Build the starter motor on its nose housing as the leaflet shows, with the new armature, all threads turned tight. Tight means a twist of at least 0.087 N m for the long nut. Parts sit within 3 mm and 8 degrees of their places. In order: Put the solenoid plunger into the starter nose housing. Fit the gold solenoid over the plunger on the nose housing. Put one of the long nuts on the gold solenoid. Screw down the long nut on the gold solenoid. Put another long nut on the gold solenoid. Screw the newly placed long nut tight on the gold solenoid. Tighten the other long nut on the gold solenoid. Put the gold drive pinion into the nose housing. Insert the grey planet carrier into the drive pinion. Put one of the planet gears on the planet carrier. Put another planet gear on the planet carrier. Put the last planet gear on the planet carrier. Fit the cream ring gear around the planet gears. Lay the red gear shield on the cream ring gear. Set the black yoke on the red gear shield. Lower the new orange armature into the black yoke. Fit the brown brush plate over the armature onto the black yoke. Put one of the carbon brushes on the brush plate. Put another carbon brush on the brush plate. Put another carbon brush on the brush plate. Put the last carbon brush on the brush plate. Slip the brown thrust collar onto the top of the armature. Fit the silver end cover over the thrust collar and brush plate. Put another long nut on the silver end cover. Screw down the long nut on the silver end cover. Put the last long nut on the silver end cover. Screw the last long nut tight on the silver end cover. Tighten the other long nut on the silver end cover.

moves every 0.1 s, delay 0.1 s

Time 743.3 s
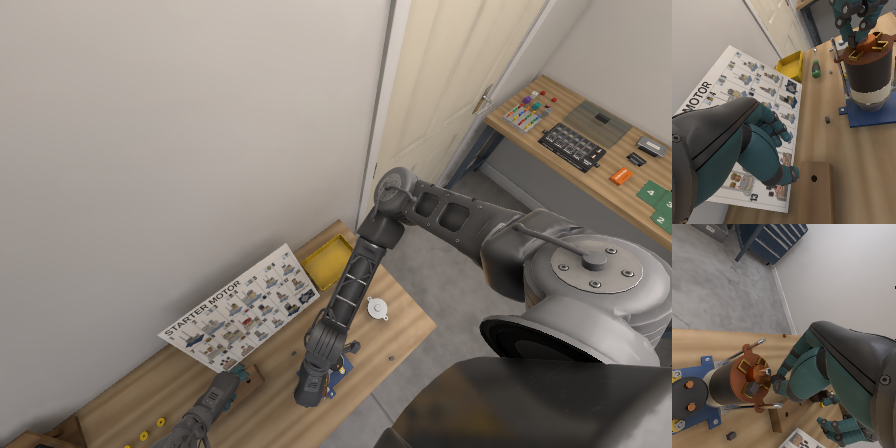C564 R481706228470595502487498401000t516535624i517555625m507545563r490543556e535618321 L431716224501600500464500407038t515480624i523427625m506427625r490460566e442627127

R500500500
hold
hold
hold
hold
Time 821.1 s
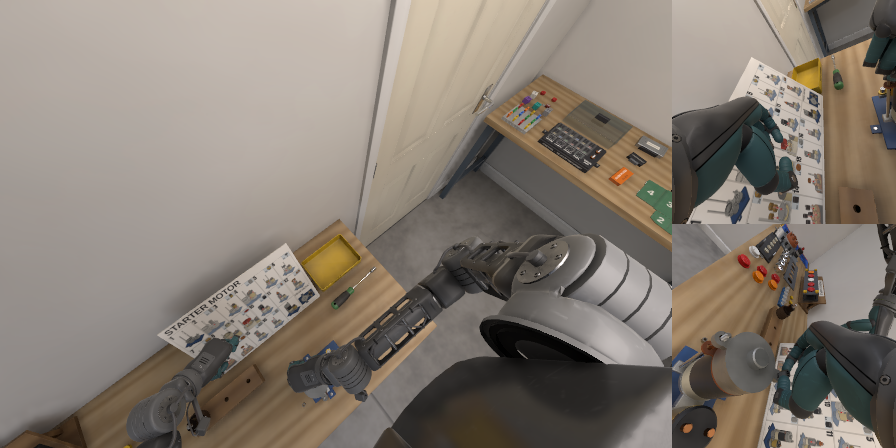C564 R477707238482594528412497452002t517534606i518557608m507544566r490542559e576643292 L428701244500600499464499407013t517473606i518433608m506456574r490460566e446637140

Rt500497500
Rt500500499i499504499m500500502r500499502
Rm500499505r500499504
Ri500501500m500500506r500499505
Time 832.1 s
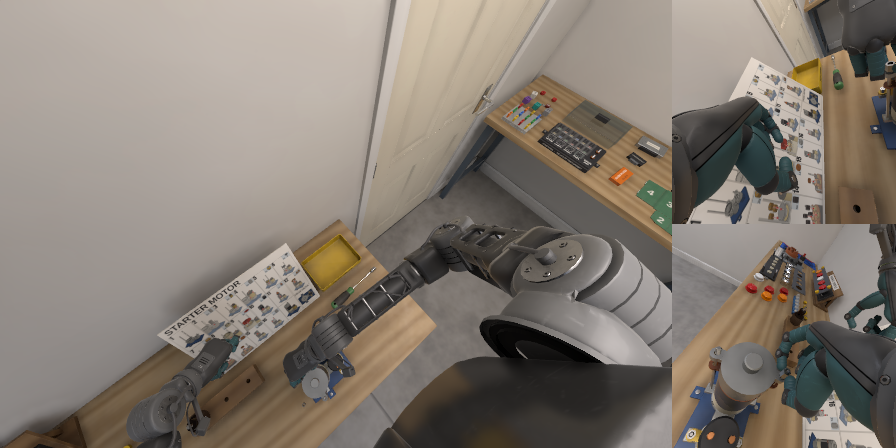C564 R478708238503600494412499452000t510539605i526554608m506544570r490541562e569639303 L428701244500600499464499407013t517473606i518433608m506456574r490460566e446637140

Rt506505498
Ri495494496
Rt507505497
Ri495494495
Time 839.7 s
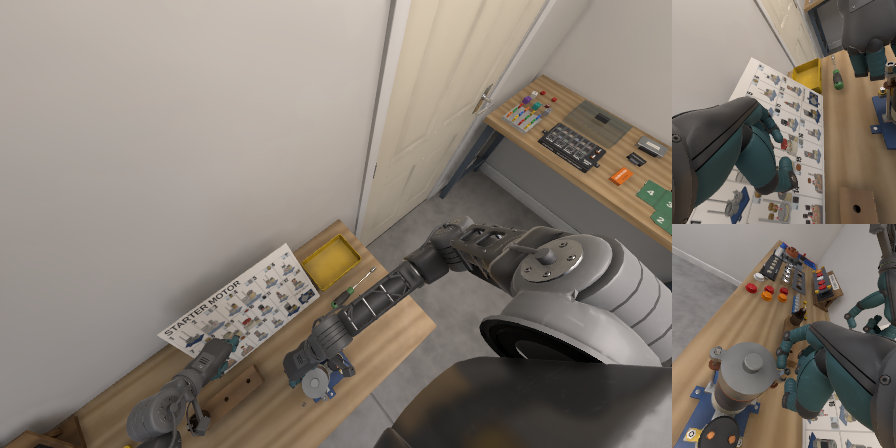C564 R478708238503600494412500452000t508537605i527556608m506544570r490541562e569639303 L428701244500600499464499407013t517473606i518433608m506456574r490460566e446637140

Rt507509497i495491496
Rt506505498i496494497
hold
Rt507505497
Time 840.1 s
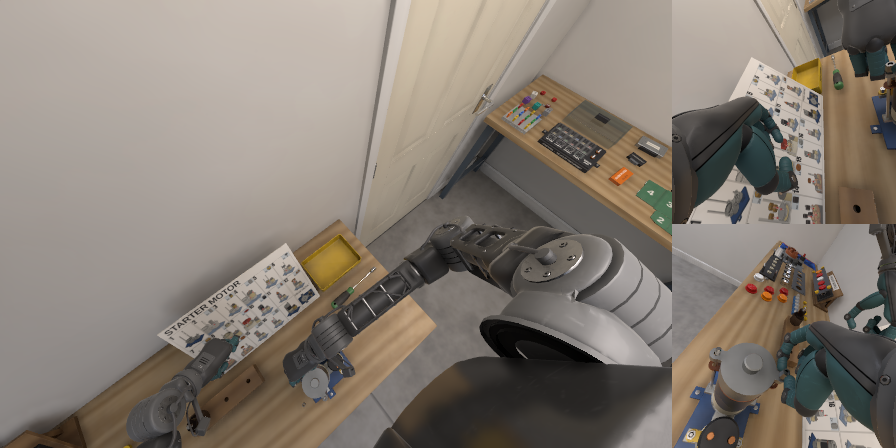C564 R478708238503600493412499452000t511538606i525555609m506544570r490541562e569639303 L428701244500600499464499407013t517473606i518433608m506456574r490460566e446637140

Ri496493495
Rt507506496
Ri496493495
Rt506507495
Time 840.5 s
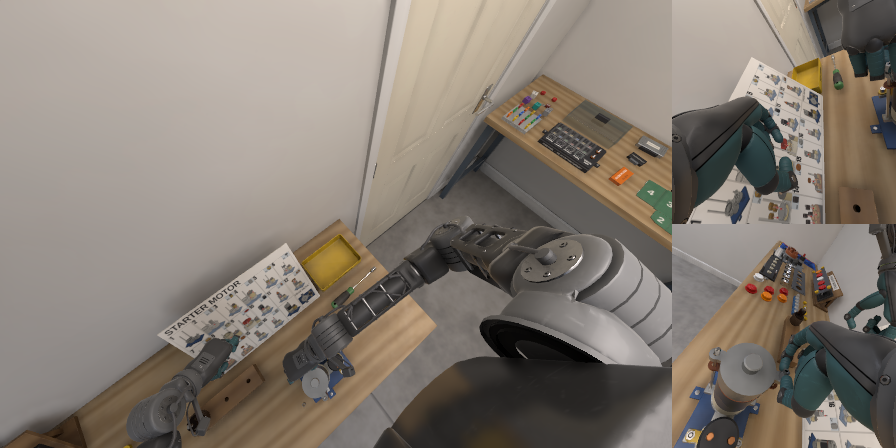C564 R478708238503600493412499452000t515537606i521556609m506544570r490541562e569639303 L428701244500600499464499407013t517473606i518433608m506456574r490460566e446637140

hold
Rt504508496i501492496
Rt501499499i500501499
Rt501498499i499504499
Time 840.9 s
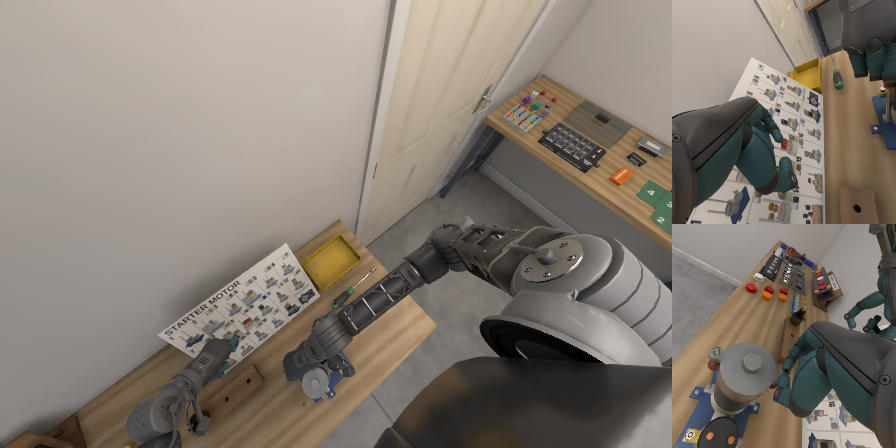C564 R478708238503600494412499452000t518536606i519557609m506544570r490541562e569639303 L428701244500600499464499407013t517473606i518433608m506456574r490460566e446637140

Rt500497499
Rt497498500i503502500
Rt492500500i507499500
Rt490502500i509497500
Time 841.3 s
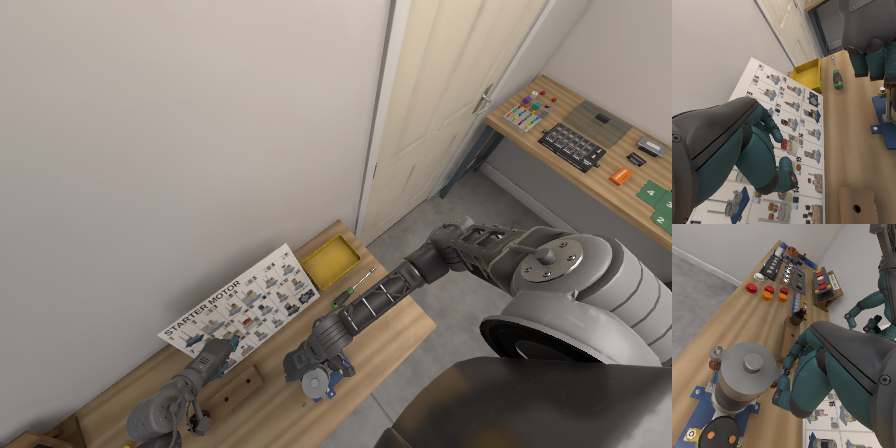C564 R478708238503600494412500452004t515534605i522560608m506544570r490541562e569639303 L428701244500600499464499407013t517473606i518433608m506456574r490460566e446637140

Rt492503500i506496500
Rt498504500i502495499
Rt504507499i497493498
Rt506509498i494491497
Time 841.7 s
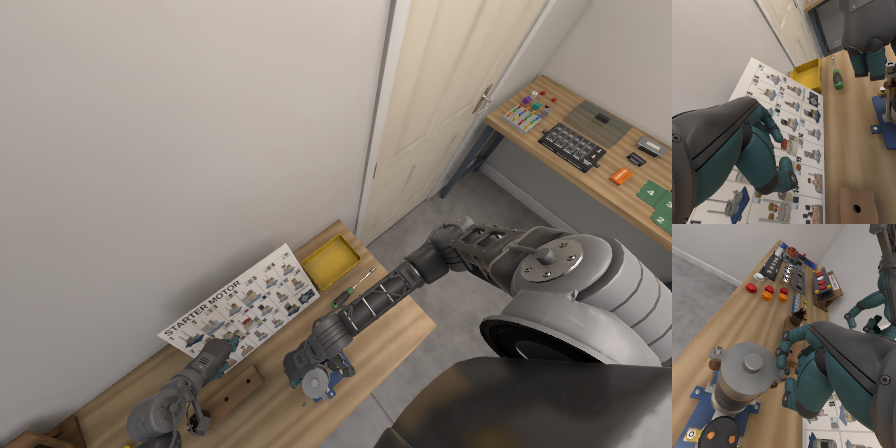C564 R478708238503600494412500452000t509538605i527554607m506544570r490541562e569639303 L428701244500600499464499407013t517473606i518433608m506456574r490460566e446637140

Rt506505498
Rt506505498i496494497
Rt506505497
Rt506506497
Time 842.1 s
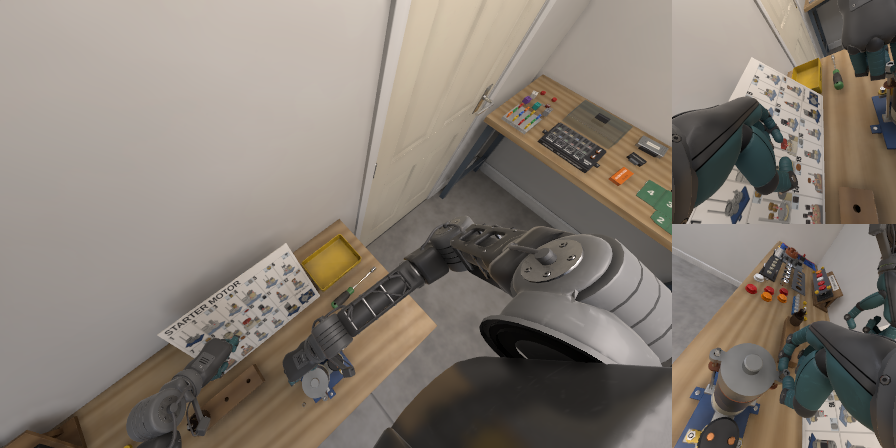C564 R478708238503600493412499452000t512537606i524555609m506544570r490541562e569639303 L428701244500600499464499407013t517473606i518433608m506456574r490460566e446637140

Rt506506496i497493495
Rt506507496
Rt506507495
hold
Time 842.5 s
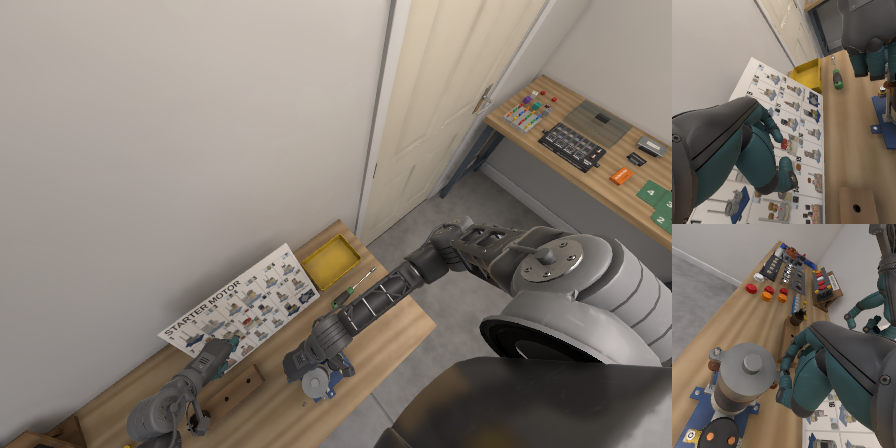C564 R478708238503600493412499452000t516536606i520556609m506544570r490541562e569639303 L428701244500600499464499407013t517473606i518433608m506456574r490460566e446637140

Ri499492496
Rt501499499i498500499
Rt502498499i499503499
Rt501498499i499504499
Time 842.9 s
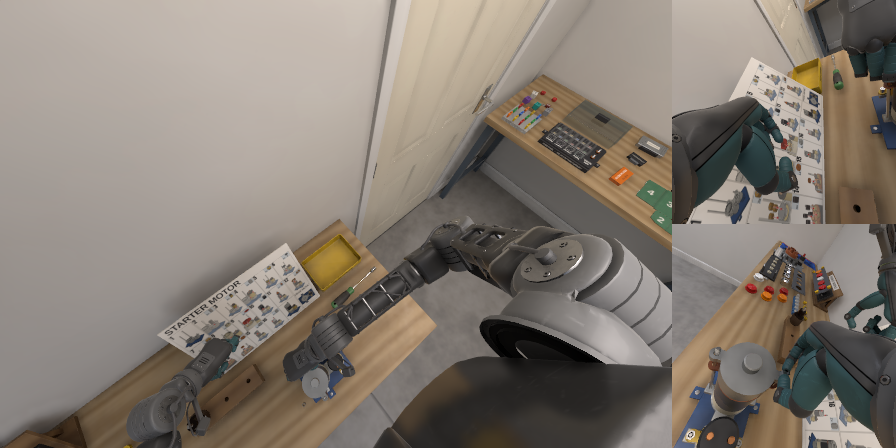C564 R478708238503600494412499452001t518535605i518558608m506544570r490541562e569639303 L428701244500600499464499407013t517473606i518433608m506456574r490460566e446637140

Rt499498500i502503500
Rt494500500i506501500
Rt490501501i508498500
Rt490503501i507496500
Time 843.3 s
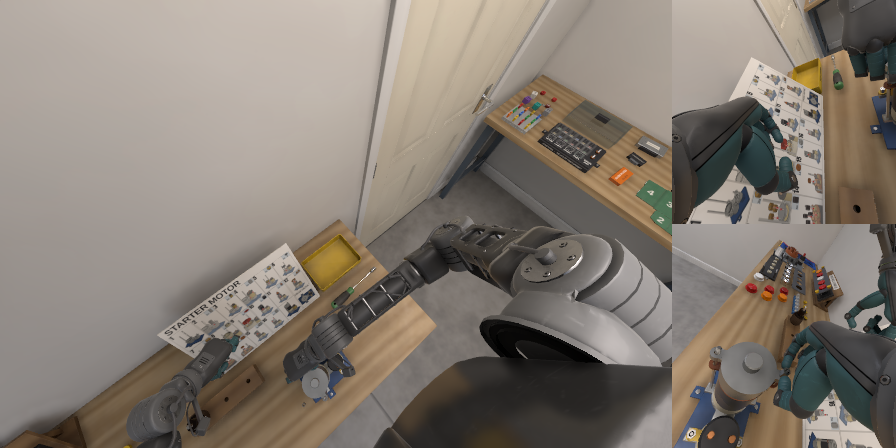C564 R478708238503600494412500452003t513534605i524560608m506544570r490541562e569639303 L428701244500600499464499407013t517473606i518433608m506456574r490460566e446637140

Rt495504500i503495500
Rt502506499i499493499
Rt506508498i495491497
Rt506508497i495492496
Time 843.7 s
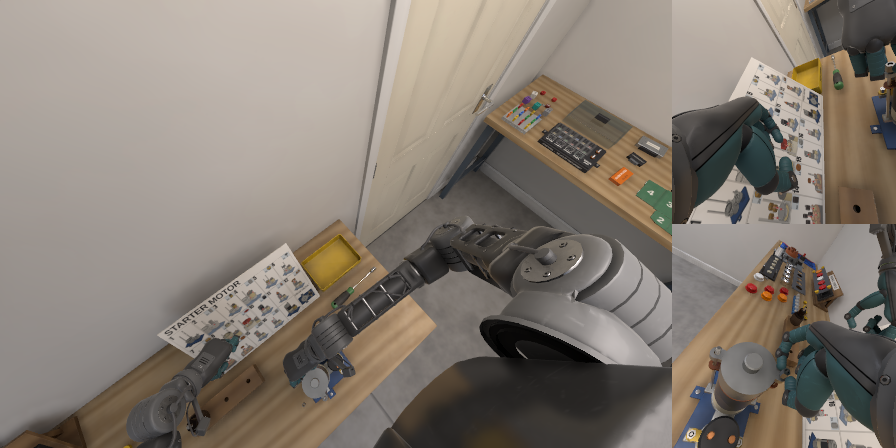C564 R478708238503600494412499452000t510539605i526554608m506544570r490541562e569639303 L428701244500600499464499407013t517473606i518433608m506456574r490460566e446637140

Rt506505498i496494496
hold
Rt507505497
Rt507505496i496494495
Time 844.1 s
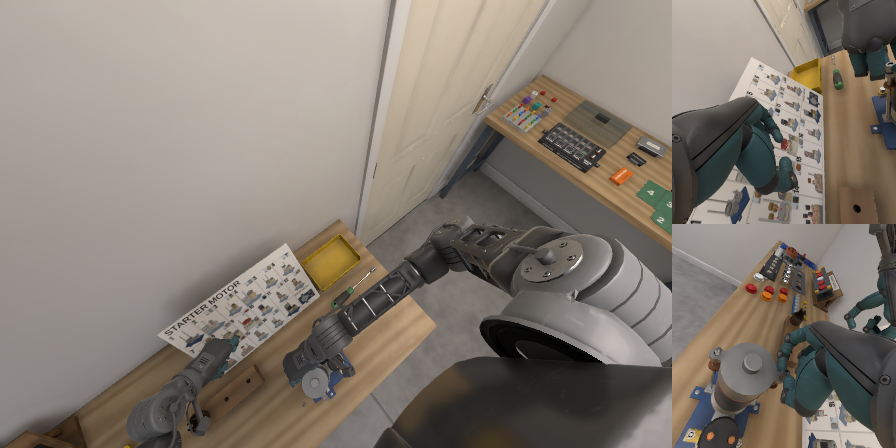C564 R478708238503600494412499452000t511538606i525555609m506544570r490541562e569639303 L428701244500600499464499407013t517473606i518433608m506456574r490460566e446637140

Rt507505496i495494495
Rt507506496
hold
Rt504507496i499492496
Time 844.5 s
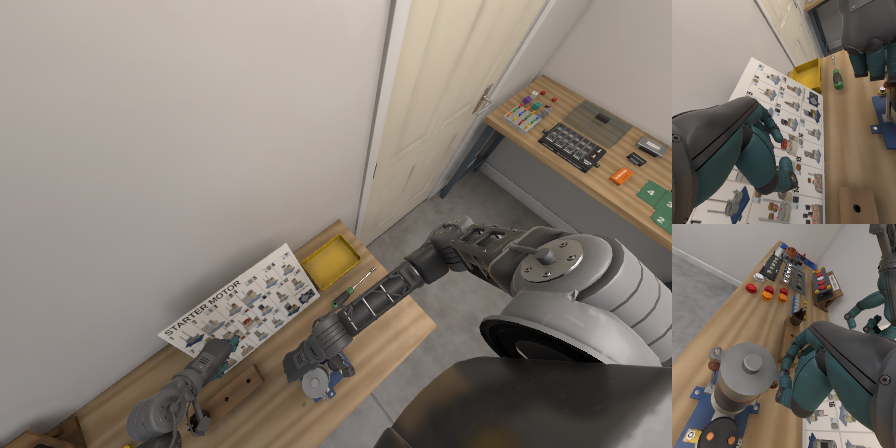C564 R478708238503600493412499452000t517536606i520557609m506544570r490541562e569639303 L428701244500600499464499407013t517473606i518433608m506456574r490460566e446637140

Rt504508496
Rt502499499i499502499
Rt501497499i499504499
Ri500504499
